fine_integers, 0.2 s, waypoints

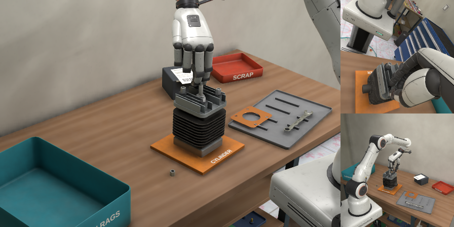R 553 164 205, 0 1 -100, -95 32 1, 4, tips 21 53 177, 34 78 178, 9 79 178, -14 57 94, -31 55 85. Base. Camera -661 964 904, 75 -44 -49, -49 -87 2
55321,16379,20465,-18344,25424,172,403,2123,5300,17690,3378,7788,17846,895,7877,17810,-1411,5699,9393,-3054,5539,8468,0,0,0

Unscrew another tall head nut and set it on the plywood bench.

55355,16366,20369,-20388,23816,49,0,2224,5884,17485,3325,7662,17691,896,7690,17653,-1411,5699,9143,-2954,5589,8218,-10,-3,0
